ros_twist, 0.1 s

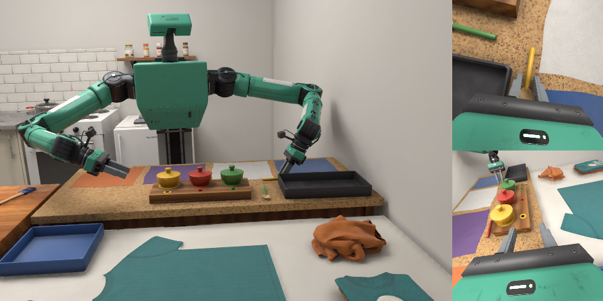R 626 -180 118, 9 90 -43, 100 -10 1, 50. L 495 402 19, -4 -50 -86, -100 9 -1, 24. Base. Camera 1919 -21 503, -96 14 -25, 15 99 -3

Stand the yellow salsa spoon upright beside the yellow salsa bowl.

right_twist: {linear: {x: 0.000, y: 0.000, z: 0.000}, angular: {x: 0.00, y: 0.00, z: 0.00}}
right_gripper: {position: 0.050}
left_twist: {linear: {x: 0.000, y: 0.000, z: -0.010}, angular: {x: 0.00, y: 0.00, z: 0.00}}
left_gripper: {position: 0.024}
cmd_vel: {linear: {x: 0.000, y: 0.000}, angular: {z: 0.00}}
